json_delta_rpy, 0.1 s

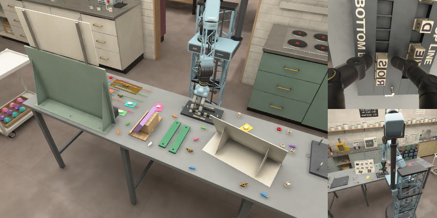R 539 155 44, 9 0 -100, 100 4 9, 29, tips 0 -28 175, 30 116 164, 0 24 178, -30 120 162. Base. Camera 1829 562 1192, -66 -36 -66, -47 88 -1

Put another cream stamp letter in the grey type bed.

{"arm": {"position": {"x": -0.3, "y": -0.2, "z": 4.8}, "grip": 0.21, "index": {"index_x": 0.0, "index_y": 1.3, "index_z": -0.9}}}
